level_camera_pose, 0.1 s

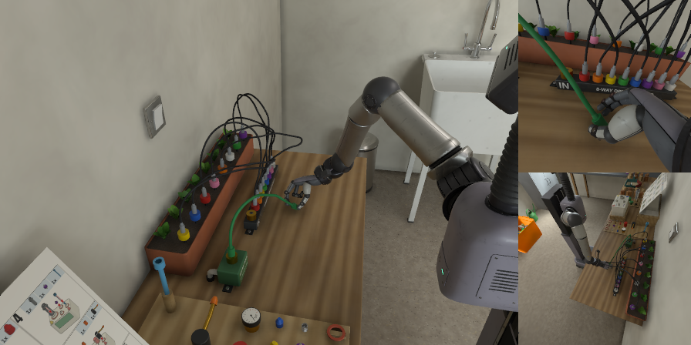R 72 779 977, -38 78 -50, -80 0 60, 27, tips 13 20 104, 20 59 106, 5 59 105, -8 34 55. Base. Camera 808, -3 56 83, 100 5 0
R518695494462578450420500560027t500500500i500500500m500500500r500500500 B500500500

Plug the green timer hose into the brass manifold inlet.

R518695494462578450420500560018t500503500i500494500m500496500
